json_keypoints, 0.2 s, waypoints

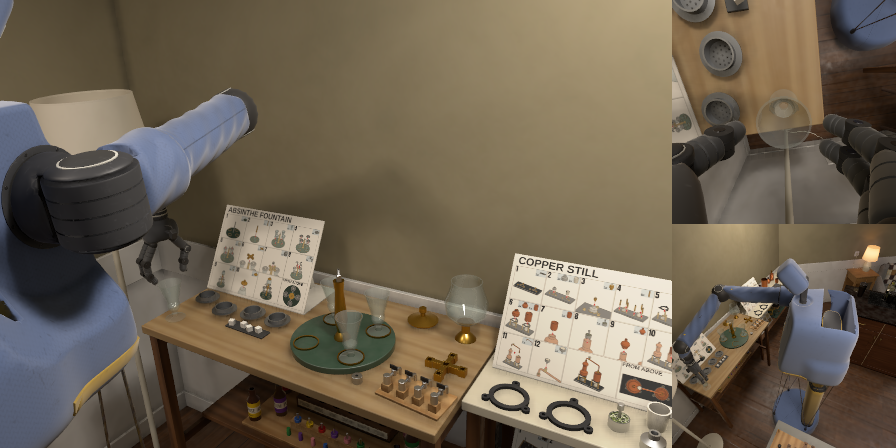R 753 242 164, -1 0 -100, -91 42 0, 83, tips 0 -54 176, 15 52 178, -15 52 178. Base. Camera -540 -864 891, 87 36 -35, 36 -93 -6
{"arm": {"points": [754.2, 242.8, 284.2, 800.2, 220.7, 164.0, 706.5, 264.2, 164.5], "thumb": [0.0, -53.8, 176.3], "index": [15.2, 52.0, 178.1], "middle": [-15.2, 52.1, 178.2]}, "base": [0.0, 0.0, 0.000]}

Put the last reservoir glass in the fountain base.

{"arm": {"points": [754.0, 243.2, 258.7, 800.5, 221.1, 138.5, 706.3, 264.9, 138.9], "thumb": [0.0, -54.1, 176.3], "index": [15.2, 53.0, 178.0], "middle": [-15.2, 53.1, 178.2]}, "base": [0.1, 0.0, 0.000]}
